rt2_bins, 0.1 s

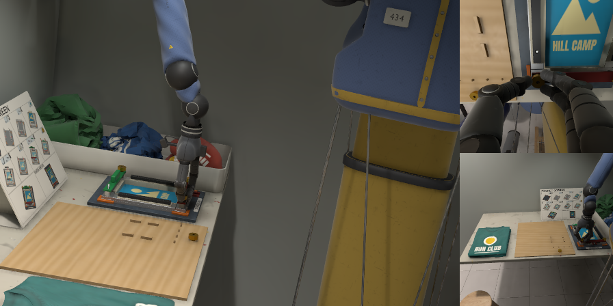R 189 -556 73, 0 0 -100, -98 -22 0, 14, tips 0 -19 176, 15 17 178, -15 18 177. Camera 2032 234 803, -90 -33 -28, -38 91 15

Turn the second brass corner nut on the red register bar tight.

0 128 128 128 128 128 91 254 128 128 128 128 128 128 128 128 128
